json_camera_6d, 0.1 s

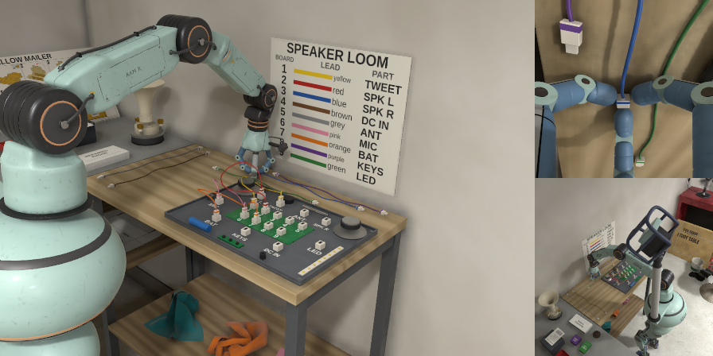R -41 -10 1559, -8 90 43, -87 15 -48, 17, tips 0 -16 132, 14 8 132, -14 8 132. Base. Camera 603, 2 -92 -39
{"arm": {"position": [-0.041, -0.010, 1.559], "rotation": [0.491, 0.409, -0.769, -0.867, 0.146, -0.476], "gripper": 0.017, "thumb": [0.000, -0.016, 0.132], "index": [0.014, 0.008, 0.132], "middle": [-0.014, 0.008, 0.132]}, "base": [0.000, 0.000, 0.000]}

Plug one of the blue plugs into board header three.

{"arm": {"position": [-0.040, -0.008, 1.560], "rotation": [0.491, 0.407, -0.770, -0.867, 0.146, -0.476], "gripper": 0.010, "thumb": [0.000, -0.013, 0.132], "index": [0.010, 0.006, 0.132], "middle": [-0.011, 0.006, 0.133]}, "base": [0.000, 0.000, 0.000]}
